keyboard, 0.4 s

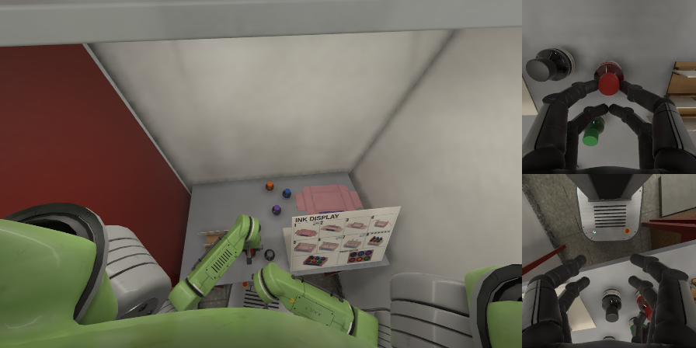R 26 803 27, 0 100 0, -99 0 14, 60, tips 18 -38 147, 18 37 147, -18 37 147, -18 -38 147. L -49 819 177, 0 100 0, -100 0 -6, 25, tips 18 20 146, 18 -21 146, -18 -8 142, -18 8 142. Base. Camera 879, 0 82 57, 100 0 0

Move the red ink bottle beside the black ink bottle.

L> z17 thumb 0 11 0 index 0 -13 0 middle 0 -18 3 ring 0 18 3
